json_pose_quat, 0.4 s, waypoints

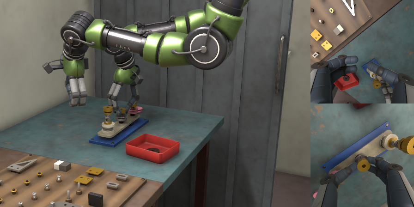R 566 -32 77, 7 17 -98, 45 88 18, 18, tips 0 -17 142, 12 18 146, -12 18 145. L 600 199 154, 0 0 -100, 73 -68 0, 19, tips 0 19 130, 12 -17 130, -12 -17 131. Base. Camera -100 1277 560, 37 -88 -30, -92 -39 2
{"right": {"position": [0.566, -0.032, 0.077], "rotation": [0.017, 0.233, 0.968, 0.090], "gripper": 0.018, "thumb": [0.000, -0.017, 0.142], "index": [0.012, 0.018, 0.146], "middle": [-0.012, 0.018, 0.145]}, "left": {"position": [0.600, 0.199, 0.154], "rotation": [0.001, -0.916, -0.401, 0.000], "gripper": 0.019, "thumb": [0.000, 0.019, 0.130], "index": [0.012, -0.017, 0.130], "middle": [-0.012, -0.017, 0.131]}, "base": [0.000, 0.000, 0.000]}

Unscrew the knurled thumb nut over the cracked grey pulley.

{"right": {"position": [0.569, -0.031, 0.078], "rotation": [-0.029, -0.319, 0.944, 0.083], "gripper": 0.004, "thumb": [0.000, 0.021, 0.118], "index": [0.012, -0.017, 0.127], "middle": [-0.012, -0.016, 0.127]}, "left": {"middle": [-0.012, -0.017, 0.130]}}
